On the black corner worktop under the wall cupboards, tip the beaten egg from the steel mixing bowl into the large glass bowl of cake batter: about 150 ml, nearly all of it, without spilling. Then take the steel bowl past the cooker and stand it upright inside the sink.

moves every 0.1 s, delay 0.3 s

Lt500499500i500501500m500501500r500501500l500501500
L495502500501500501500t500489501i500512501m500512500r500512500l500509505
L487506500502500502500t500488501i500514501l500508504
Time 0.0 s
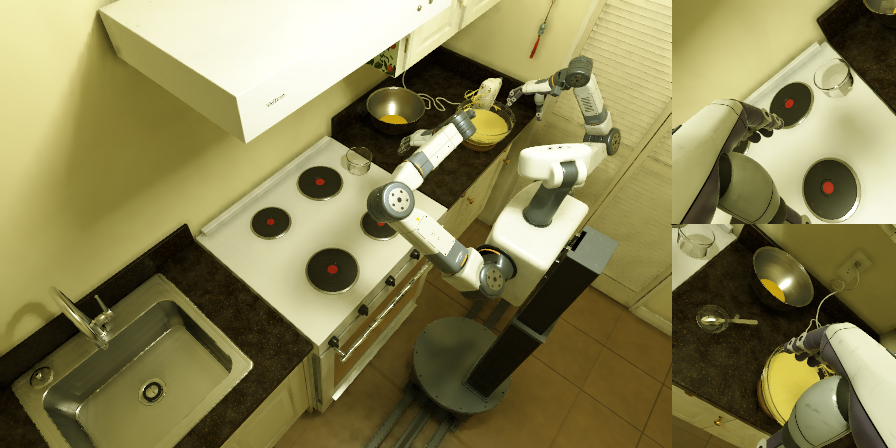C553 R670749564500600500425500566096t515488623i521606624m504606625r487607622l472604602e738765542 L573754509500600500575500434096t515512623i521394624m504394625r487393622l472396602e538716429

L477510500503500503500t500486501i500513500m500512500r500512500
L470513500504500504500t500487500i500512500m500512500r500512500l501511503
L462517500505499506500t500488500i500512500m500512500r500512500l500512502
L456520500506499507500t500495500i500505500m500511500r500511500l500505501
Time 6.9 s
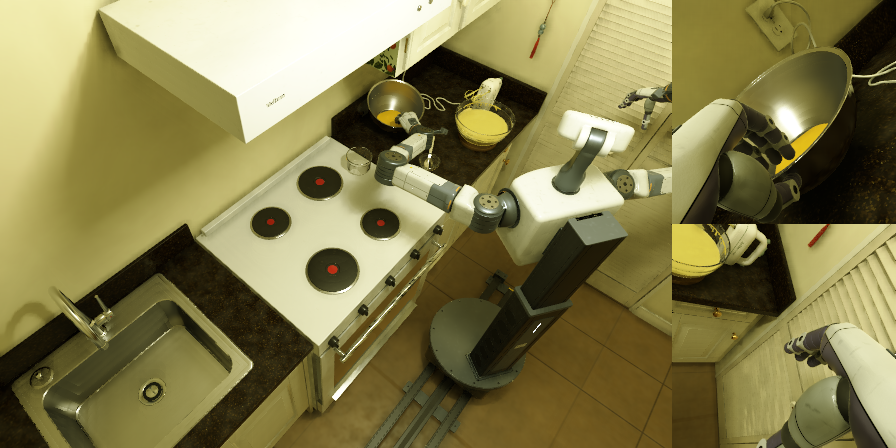C553 R765749558500600500475500597096t515488623i521606624m504606625r487607622l472604602e810765502 L581819623485583554522556420015t517463621i521435624m504432624r488433622l473431609e550768510

Lt498515504i500502501m500504500r500505500l500505500
Lt499505501i500503500m500505500r500505500l500505500
Lt500499500i500505500m500505500r500506500l500505500
Li500505500m500504500r500506500l500505500
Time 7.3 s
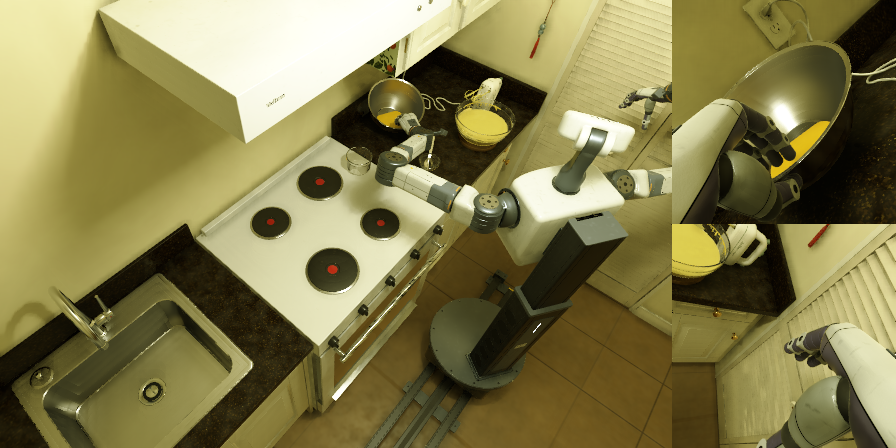C553 R765749558500600500475500597096t515488623i521606624m504606625r487607622l472604602e810765502 L581820623485583554522556420020t516468623i521435625m504433625r488433622l473431609e550769511

Lm500505500
Li500505500m500505500r500506500l500505500
Li500505500m500505500r500506500l500505500
Li500505500m500505500l500505500
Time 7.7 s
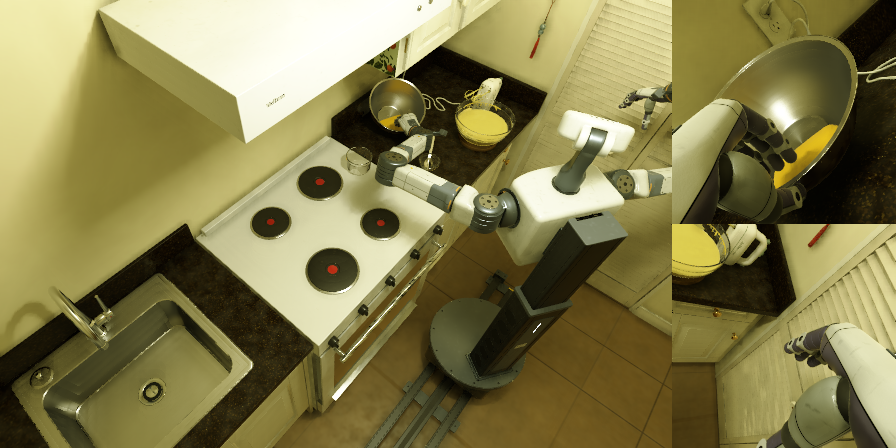C553 R765749558500600500475500597096t515488623i521606624m504606625r487607622l472604602e810765502 L580821623485583554522556420019t515473624i521439625m504439625r488440622l472438609e550769511

Li500506500m500505500l500505500
Lt500494499i500502499m500500499r500503499l500505500
Lt501481495i499508496m500502498
Lt503466486i499515492m500506496r500502500
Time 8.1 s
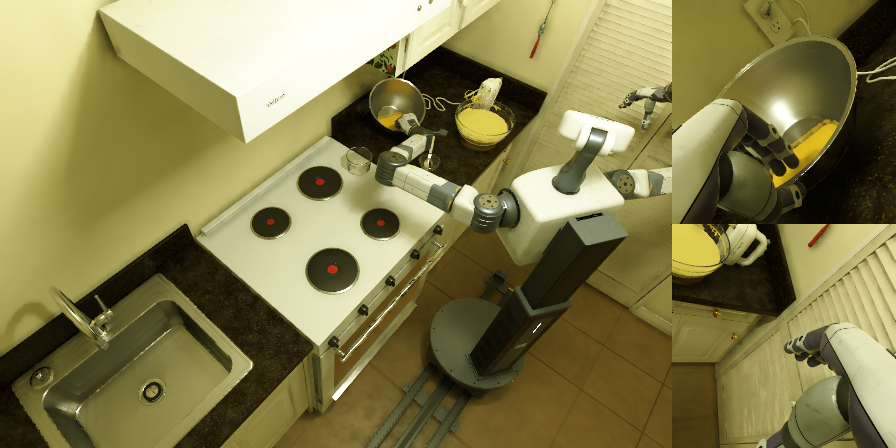C553 R765749558500600500475500597096t515488623i521606624m504606625r487607622l472604602e810765502 L580821623485583554522556420012t515472624i521446626m504445625r488448622l472444609e550769511

Lt504466483i499516491m500508496l501502499
Lt504467482i499519489m501507496r501507497l502503499
Lt504467482i500522488r502509496
Lt504466481i499526487m501508497l501503499
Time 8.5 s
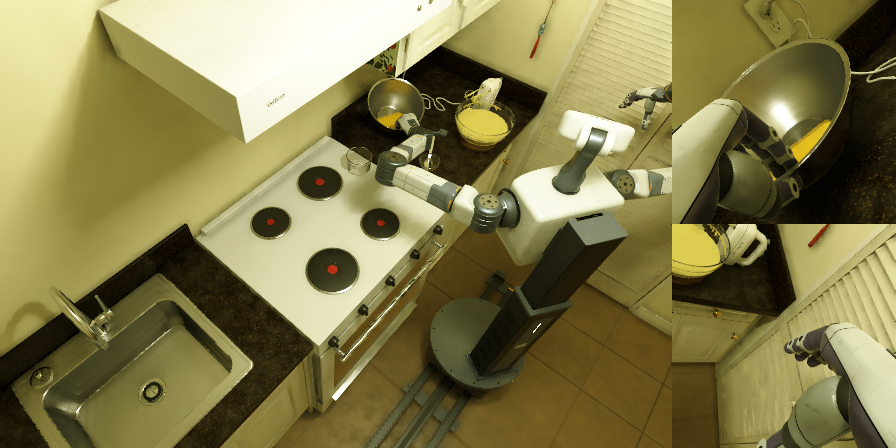C553 R765749558500600500475500597096t515488623i521606624m504606625r487607622l472604602e810765502 L580821623485583554522556420000t516463623i520450624m504449623r487450622l471448610e550769511

Lt503465481r501507497
Lr501506497
hold
hold
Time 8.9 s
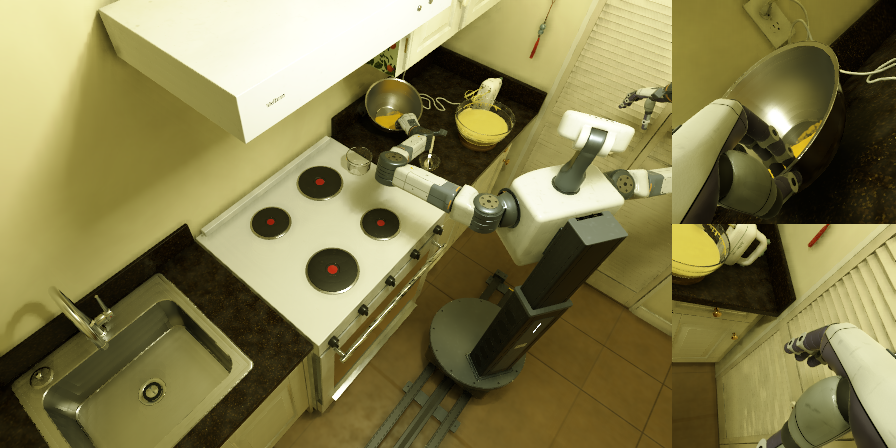C553 R765749558500600500475500597096t515488623i521606624m504606625r487607622l472604602e810765502 L580820624485583554522556420000t517462622i521449625m505452622r488452621l473450609e550769511

hold
hold
L500499499497499499500
L501495498494499498500
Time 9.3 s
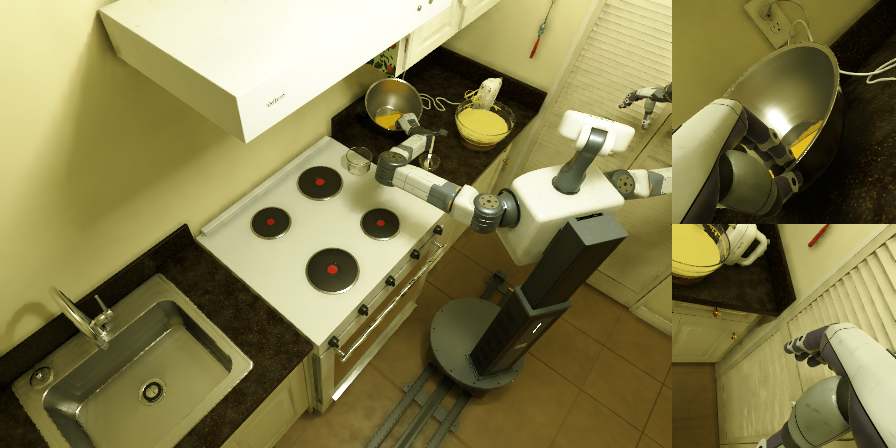C553 R765749558500600500475500597096t515488623i521606624m504606625r487607622l472604602e810765502 L580820623485583554522556420000t517462623i520450625m506452623r488453621l473451609e550769511

L502491498491500498500
L504489496489500498500t502465480i498526485m499507495
L504487496487500497500
L504487497487500496500e505476505
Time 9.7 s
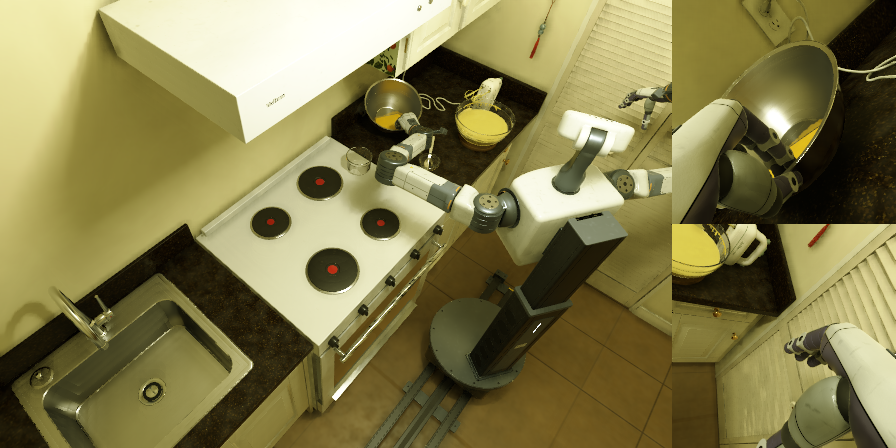C553 R764749558500600500475500597096t515488623i521606624m504606625r487607622l472604602e810765502 L580820623486585551523553418000t517462623i520449625m506452623r488453621l473451609e550768511

L503488498488500496500m502505497l499500500e506476505
L504490498488500497500
L503491499490500498500
L502492499491500498500
